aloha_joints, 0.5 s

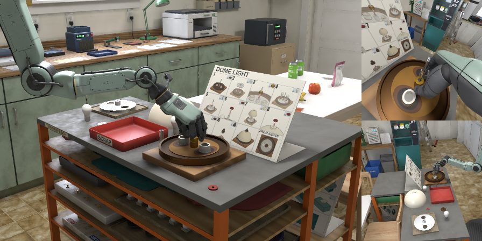R joints 16 8 88 -10 -56 47, 650 -160 90, 27 21 -94, 60 -80 0, 23, tips 19 27 149, 20 85 150, 8 52 89, -13 48 79. Torso joints 836. Base. Camera 147 -1456 606, 32 90 -31, 94 -33 -1
[0.279, 0.138, 1.534, -0.175, -0.972, 0.812, 0.20, 0.019, 0.027, 0.149, 0.020, 0.085, 0.150, 0.008, 0.052, 0.089, -0.013, 0.048, 0.079, 0.836, 0.000, 0.000, 0.000]

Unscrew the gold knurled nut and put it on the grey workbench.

[0.102, 0.206, 1.441, -0.597, -1.232, 1.553, 0.19, 0.019, 0.027, 0.149, 0.020, 0.085, 0.150, 0.008, 0.053, 0.089, -0.013, 0.049, 0.079, 0.836, 0.000, 0.000, 0.000]
